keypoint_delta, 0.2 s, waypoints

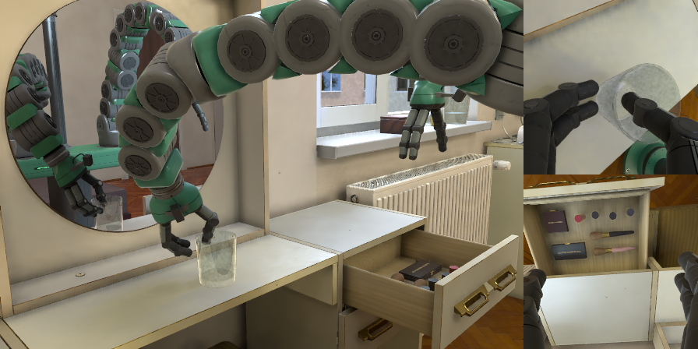R 357 137 1016, 0 100 0, -74 0 -67, 126, tips 0 -75 146, 12 74 147, -12 74 147. L -134 293 871, 22 84 50, 94 -32 13, 22, tips 0 19 145, 12 -20 146, -12 -20 146. Camera 1102, 0 18 98, 100 2 0

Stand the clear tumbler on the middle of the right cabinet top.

L500502500494503499506499501t500494499i500504499m500504499
